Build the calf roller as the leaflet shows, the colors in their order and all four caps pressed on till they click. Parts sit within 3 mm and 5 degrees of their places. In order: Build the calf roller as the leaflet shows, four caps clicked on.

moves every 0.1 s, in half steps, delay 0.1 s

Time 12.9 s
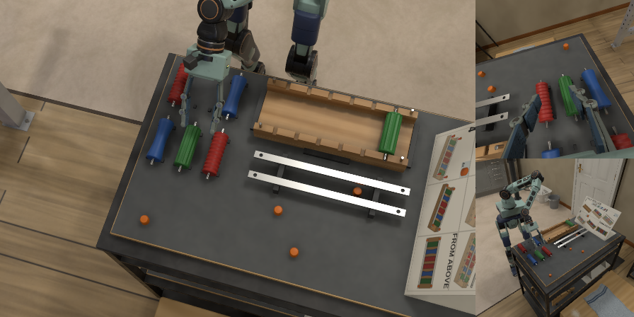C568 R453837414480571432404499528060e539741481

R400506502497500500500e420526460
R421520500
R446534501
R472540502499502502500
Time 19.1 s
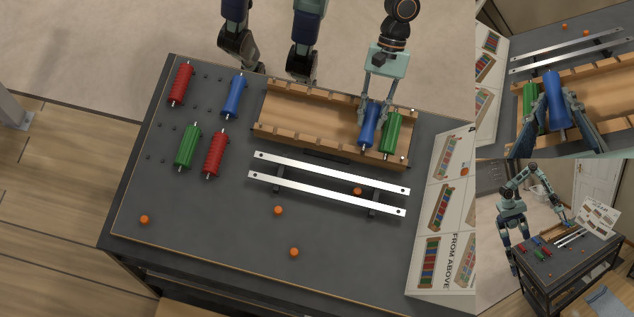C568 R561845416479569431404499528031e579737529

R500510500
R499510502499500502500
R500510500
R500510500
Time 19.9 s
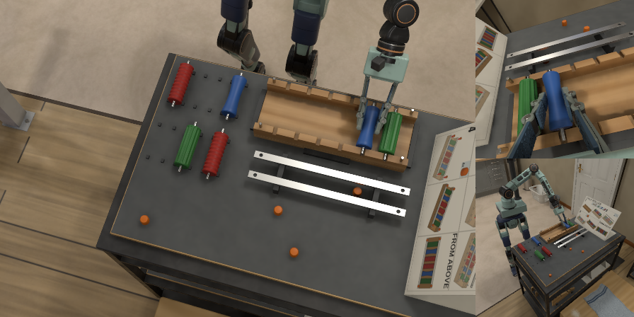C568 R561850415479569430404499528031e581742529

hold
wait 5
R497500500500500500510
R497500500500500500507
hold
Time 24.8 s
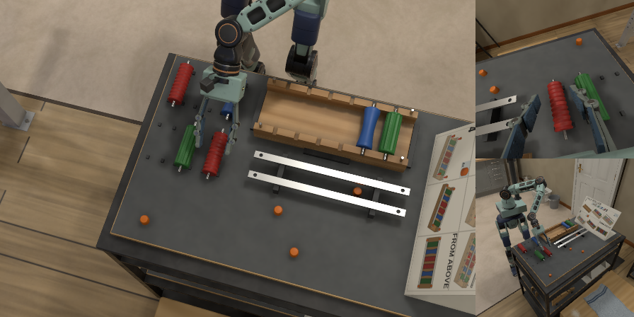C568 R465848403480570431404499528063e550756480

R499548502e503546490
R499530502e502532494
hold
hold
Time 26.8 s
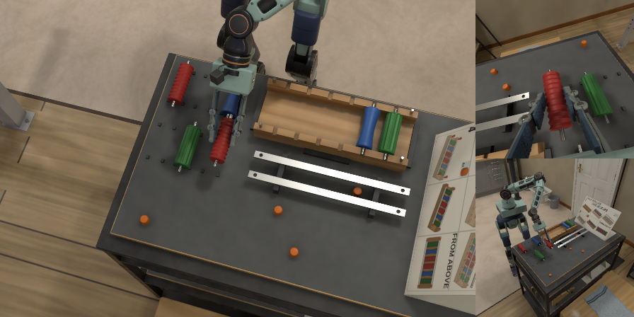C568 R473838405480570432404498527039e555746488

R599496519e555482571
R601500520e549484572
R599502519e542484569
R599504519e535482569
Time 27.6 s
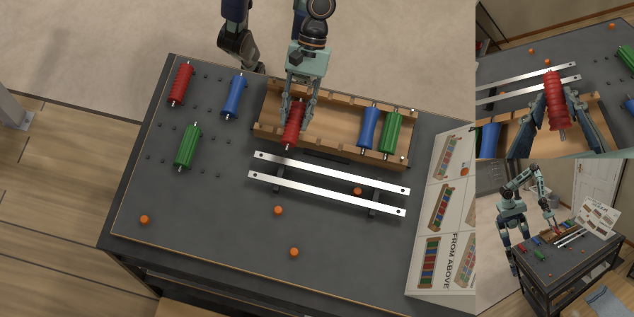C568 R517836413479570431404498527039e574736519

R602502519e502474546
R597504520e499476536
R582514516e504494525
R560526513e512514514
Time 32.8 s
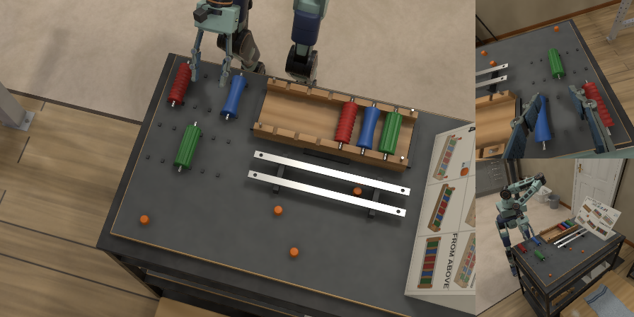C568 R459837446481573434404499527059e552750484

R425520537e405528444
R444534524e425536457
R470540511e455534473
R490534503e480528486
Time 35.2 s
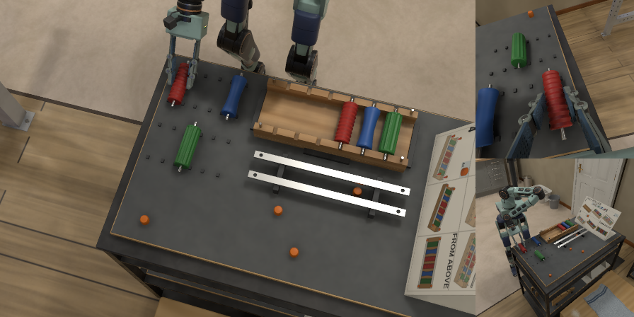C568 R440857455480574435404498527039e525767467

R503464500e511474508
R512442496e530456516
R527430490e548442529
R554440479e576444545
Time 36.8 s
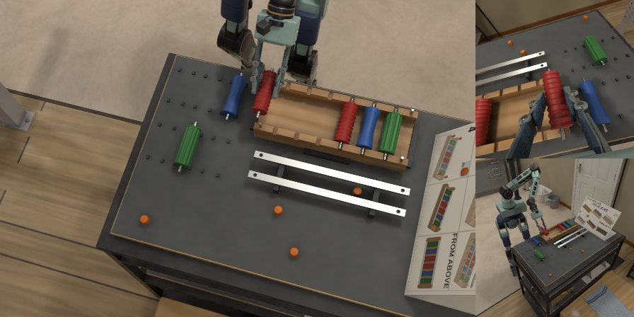C568 R500837435480573435404499528039e576738521

R599490468
R600492466498498499500
R594498468
R575518475
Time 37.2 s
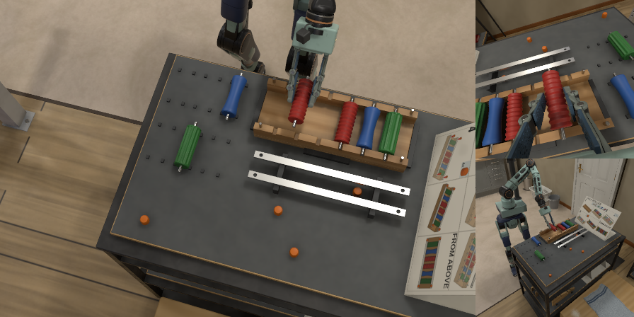C568 R522835427480573435404499528039e575730531

R550536482
R526542491
R508536499
R500520500
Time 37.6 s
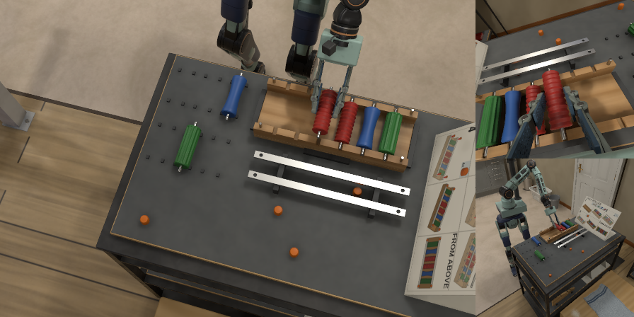C568 R534842423480573435404499527039e577734530

R500506500
hold
hold
R499502502500502500500
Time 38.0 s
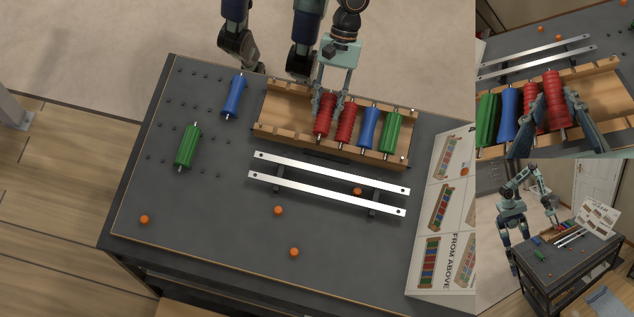C568 R535844423481573434404499527039e579737529

R502506501
R503508500
R502510501
R500510500
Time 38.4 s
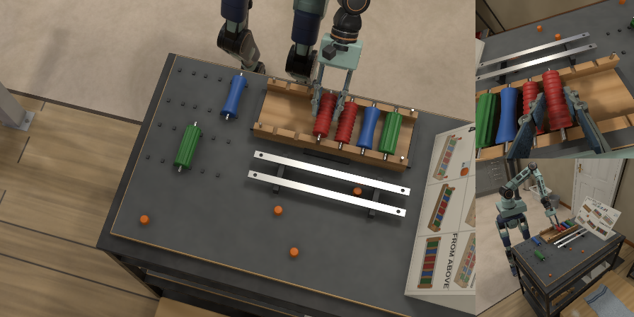C568 R535845423480573435404499528039e580738529

R500510500
R500510500
R500510500
R500510500
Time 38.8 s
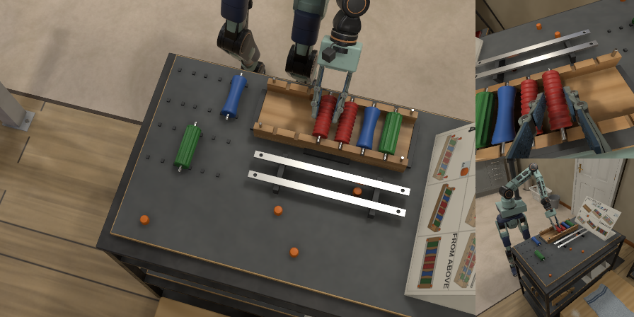C568 R535848423481573435404499528039e581741529

R499510502
R499510502
R500506500
R500502500
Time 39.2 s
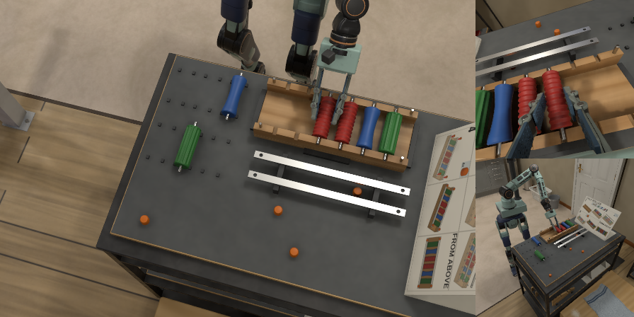C568 R535850423481573435404499528039e582744529

hold
hold
R500500500
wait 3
R500500500500500500510
R500500500500500500507
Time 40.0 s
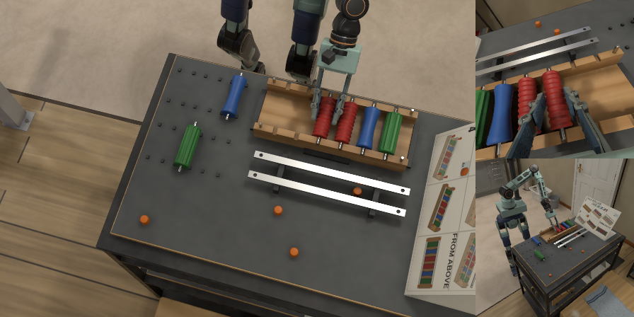C568 R535850423481573435404499528039e582744529

hold
hold
R500498500
R500486500
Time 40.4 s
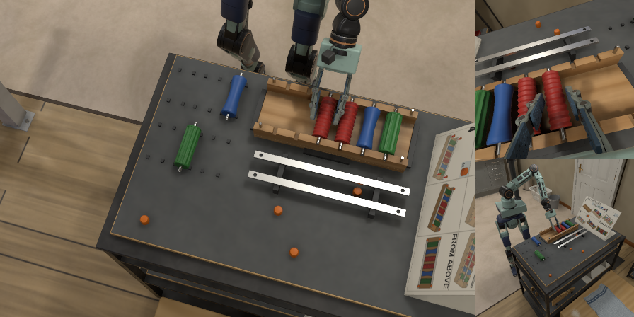C568 R535850423481573434404499528046e582744529

R500468500
R496448502
R488438506502500501503
R465450512
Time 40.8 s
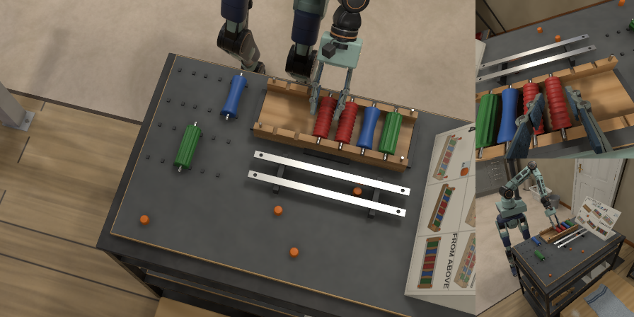C568 R534842423480573435404499528046e579737530

R437474519503500500505
R420492526
R408500533503500500503
R401502535503500500500
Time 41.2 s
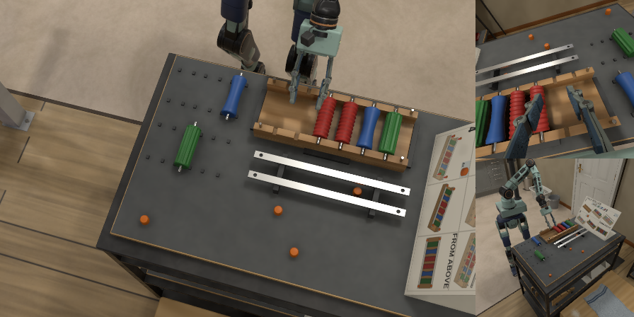C568 R520836428481574436404499528053e574729529

R400502534
R404504532503500500503e491522444
R402502534504502498506e480518434
R402502534504502498500
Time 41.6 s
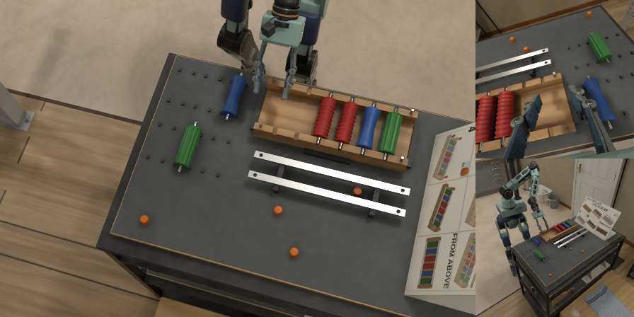C568 R498837436481576437404499527059e573734520

R405506533503500500500
R423520526
R443532518502500501500
R470538511
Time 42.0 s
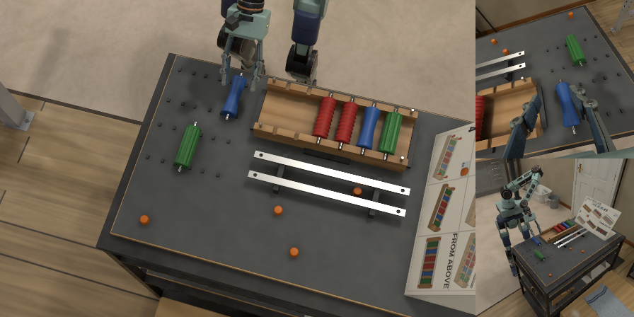C568 R479840443482577439404499527061e565738503

R487536505e501542471
R497522500
hold
R502500501
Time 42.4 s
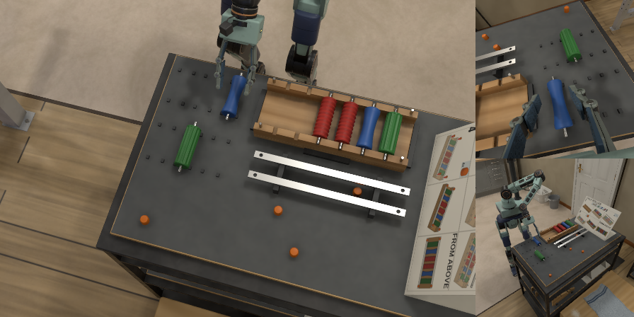C568 R476846443482577439404499527061e564746496

hold
R500504500
R497522500
R497542500
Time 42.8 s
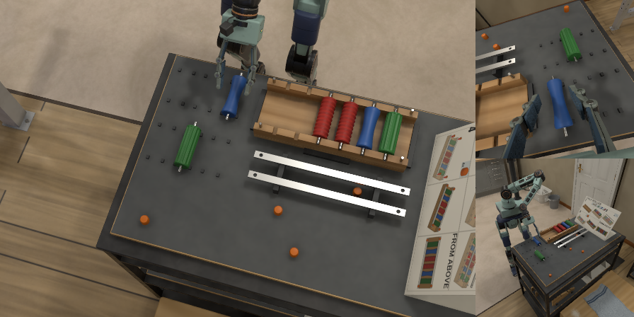C568 R476847444482577439404499527061e564747496

R498550499
R500546500e507548483
R498528503e507532490
R499510502
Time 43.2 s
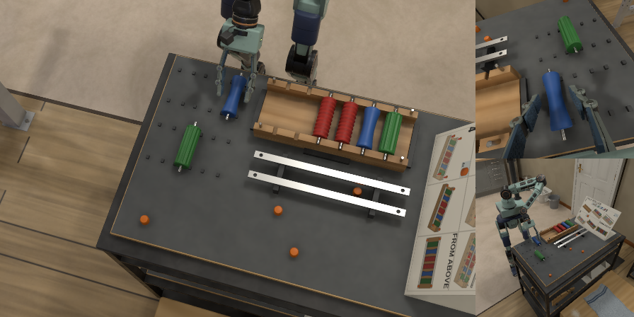C568 R476857444482577439404499527061e564756491

hold
R500500500502500501460
R500500500502500501460
R501500498500500500460
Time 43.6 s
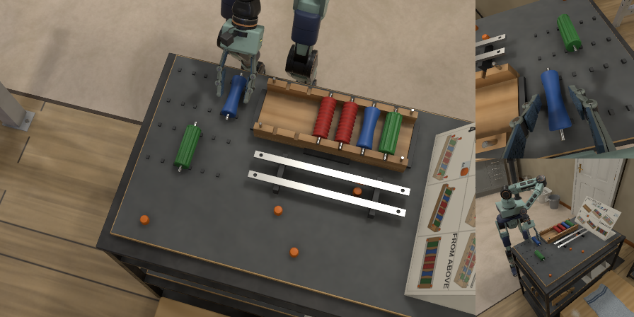C568 R476857444481577440404498527057e564758491

R500500500500500500466
hold
hold
hold
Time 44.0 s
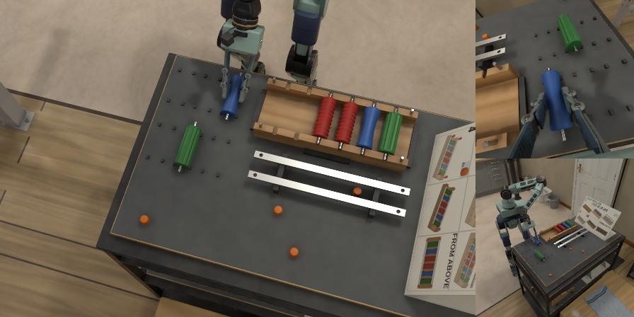C568 R476857444481577439404498527032e564758491

hold
hold
hold
R500484500
R503464500
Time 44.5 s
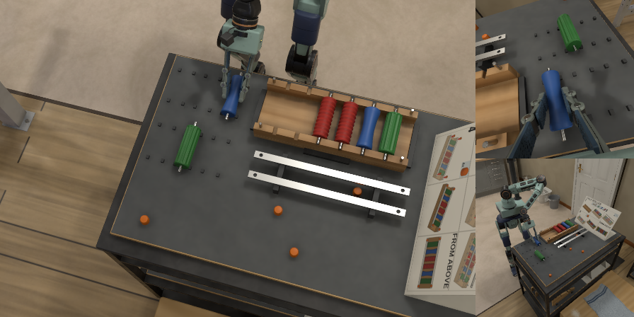C568 R476857444481578440404498527031e564758491

R511442495e504438532
R523426492e506422553
R549434483e520422576
R571448472e528432589
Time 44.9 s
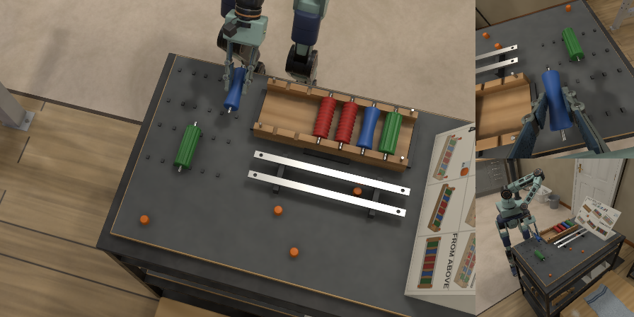C568 R479844443481578440404498527031e565745498

R586462465e527444590
R590472466e516454580
R590476466e505456570
R593480466e494456557
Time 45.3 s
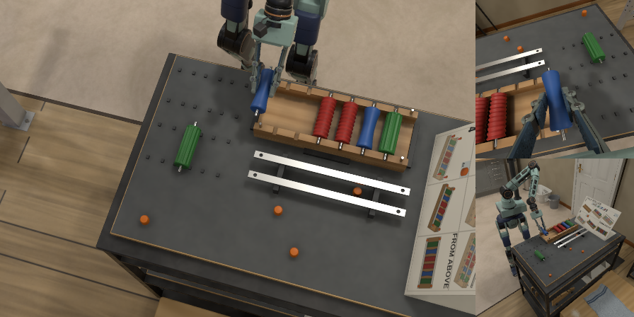C568 R498836435481577440404498528031e570732517

R590486466e487462542
R584496469e488476524
R565522475
R540546485
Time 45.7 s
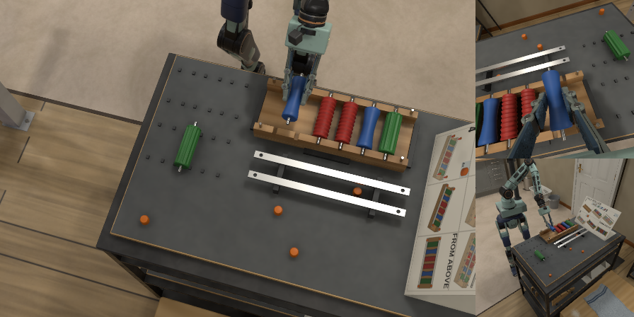C568 R517834428481577439404498528031e568723526

R517550493
R504538498
R499522502
hold
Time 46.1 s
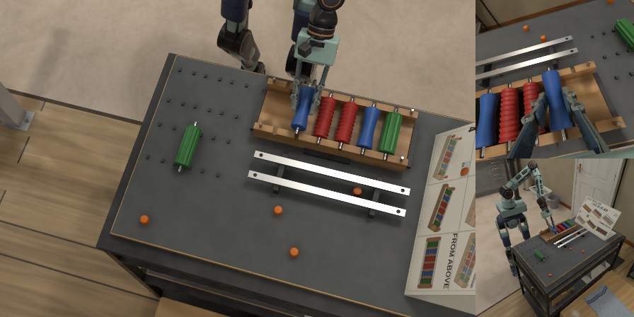C568 R521844426481577439404498528031e575734524

hold
hold
R500500500
R500504500
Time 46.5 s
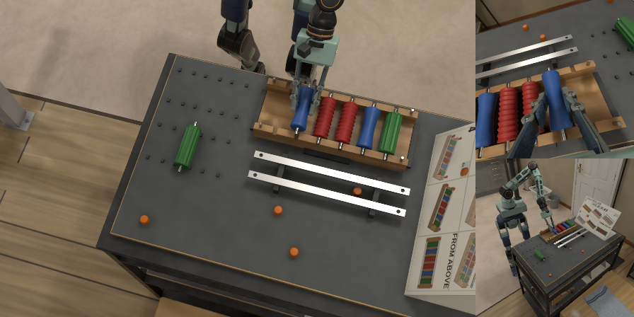C568 R521844427481577439404498528031e575735523

R500508500
R500510500
R500510500
R500510500
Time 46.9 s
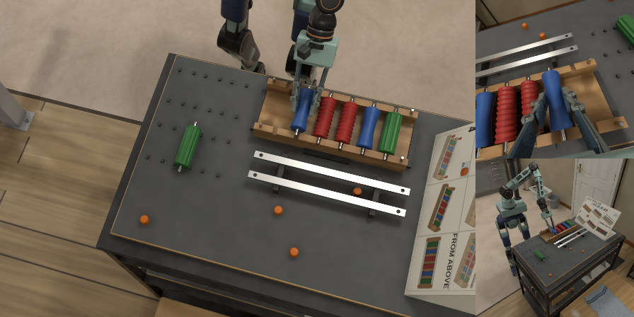C568 R521846427481577439404498528031e576737523

R500510500
R500510500
R500512500
R500510500
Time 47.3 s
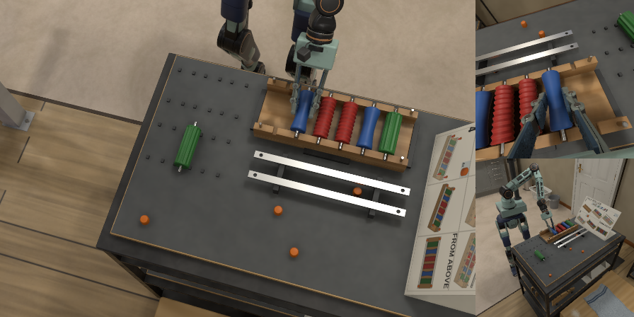C568 R521849426481577439404498527031e578740522

R500510500
R499508502
hold
hold
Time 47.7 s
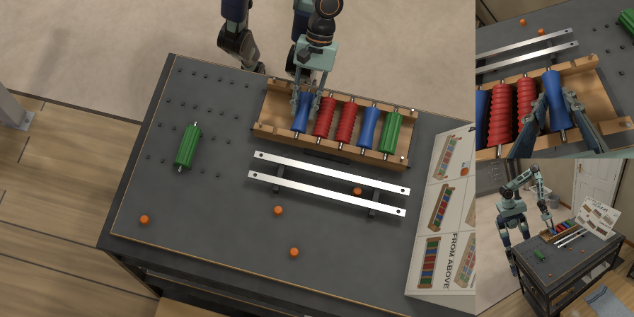C568 R521850426482577439404499527031e579742522

R500502500500500500510
R500502500500500500507
hold
hold
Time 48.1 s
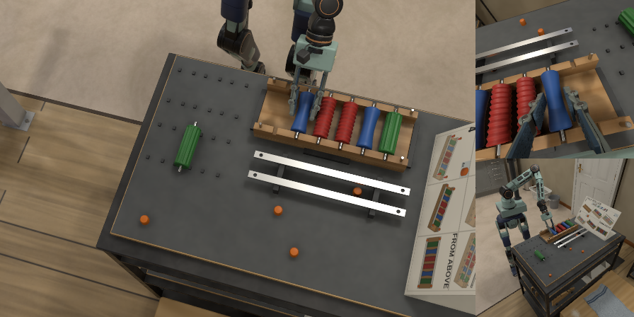C568 R521851426482577439404499528038e579742522

R500494500
R500480500
R499462502
R493442500e468436514
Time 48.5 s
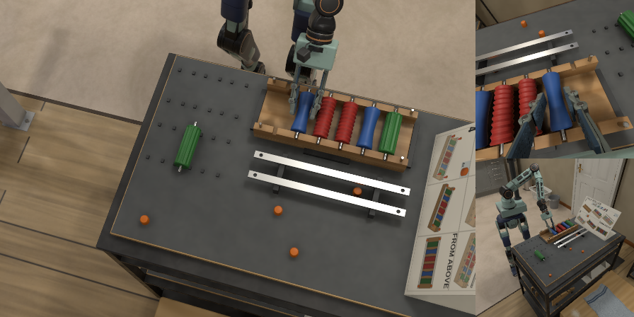C568 R521848426482577439404499527038e578740522

R480436493500500500503e460434508
R453456486499500502500e470466486
R428480481497500500505
R410494475497500500500
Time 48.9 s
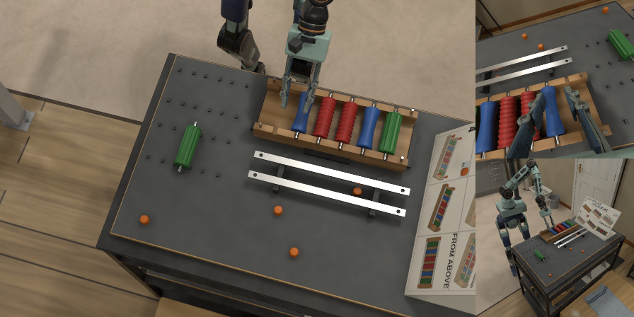C568 R513837425481577439404498527043e571729523

R400500475497500500503
R397502476494500501500
R397502476494500501504e472544421
R395500472494500501500e460540418
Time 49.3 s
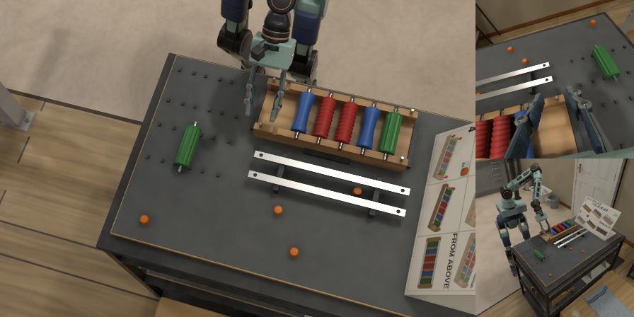C568 R491837420481575437404499527050e567735508

R396500473496500502503e448532421
R397502476496500502500e440528425
R395502475494500501504e433530428
R396502473e427530433
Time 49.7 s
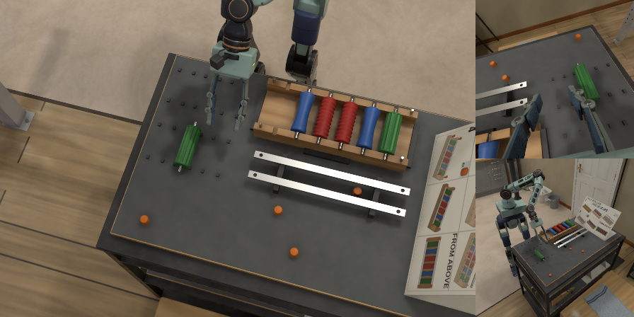C568 R468837414480573435404498527057e556743490

R404506476497500500500e430528443
R418520481496502502500e437536450
R442534485e452540461
R473538493e480540476
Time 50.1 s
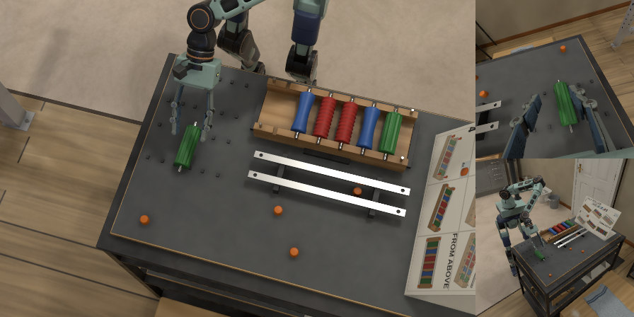C568 R449841409480572433404499527060e540749477

R493532500499500502503
R500520500
hold
R500500500
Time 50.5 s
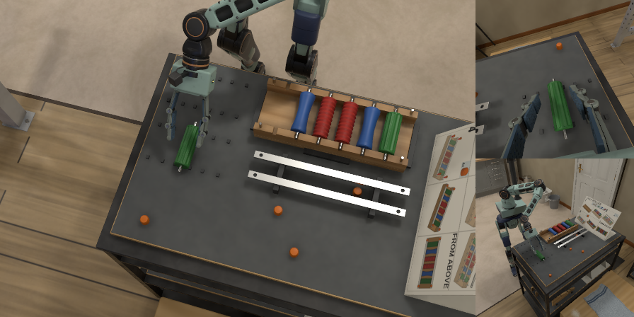C568 R446846408480571433404498527063e537756473

hold
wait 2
R500520500
R499542502
R497554500
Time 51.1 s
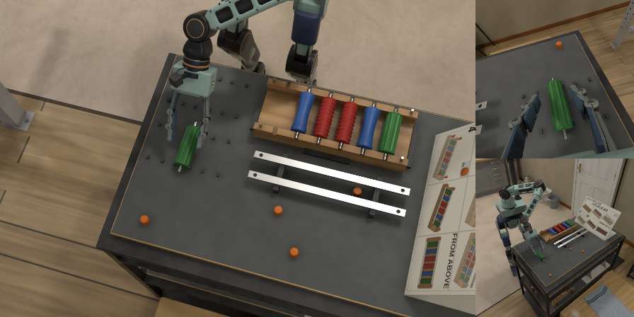C568 R446849409480571433404498527063e537757473

R498546499e495538489
R500528503501500498500e499524494
hold
R500500500
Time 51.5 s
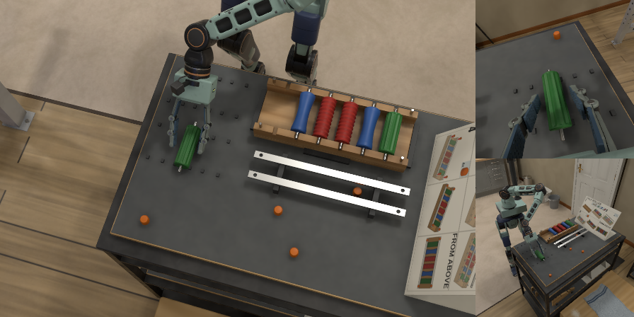C568 R446857409480572433404499527063e535764471

R500500500500500500460
R500500500500500500460
R500500500500500500460
R500500500500500500469
